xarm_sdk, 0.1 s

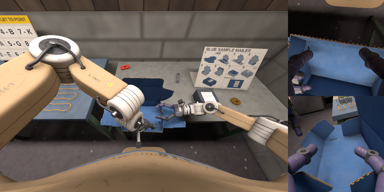R 349 -84 890, 0 99 -12, 97 -3 -25, 59, tips 0 -38 146, 0 37 146. L 243 -1 901, 14 -19 -97, -7 98 -20, 73, tips 0 45 146, 0 -45 147. Base. Head 0 54. Camera 90 -2 1415, 58 0 -81, 0 -100 0
right.set_servo_cartesian([349.4, -84.4, 889.8, -115.5, -73.9, 24.5])
right.set_gripper_position(395)
right.move_thumb(0.0, -38.0, 146.0)
right.move_index(0.0, 37.3, 146.2)
left.set_servo_cartesian([242.9, -0.6, 901.3, -168.5, 6.8, -174.3])
left.set_gripper_position(495)
left.move_thumb(0.0, 45.0, 146.1)
left.move_index(0.0, -45.0, 146.8)
base.move(0.0, 0.0, 0.0)
head.move(-0.1, 54.3)

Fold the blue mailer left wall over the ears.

right.set_servo_cartesian([349.3, -84.1, 889.2, -115.1, -73.7, 24.1])
right.set_gripper_position(399)
right.move_thumb(0.0, -37.9, 146.0)
right.move_index(0.0, 37.7, 146.2)
left.set_servo_cartesian([215.5, -12.4, 891.5, -164.5, 5.6, -172.1])
left.set_gripper_position(490)
left.move_thumb(0.0, 45.2, 146.5)
left.move_index(0.0, -45.2, 146.7)
